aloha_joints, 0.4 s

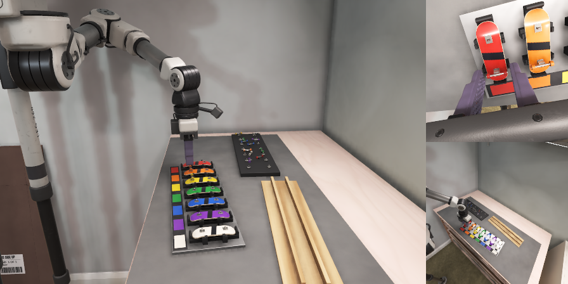R joints -82 106 107 137 91 67 -53, 551 99 49, 1 0 -100, 0 -100 0, 34. Torso joints 607. Base. Camera 500 -749 375, 13 94 -31, 99 -15 -2
[-1.432, 1.853, 1.860, 2.393, 1.591, 1.170, -0.921, 0.31, 0.607, 0.000, 0.000, 0.000]

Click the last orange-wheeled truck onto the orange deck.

[-1.443, 1.870, 1.825, 2.394, 1.553, 1.181, -0.880, 0.31, 0.608, 0.000, 0.000, 0.000]
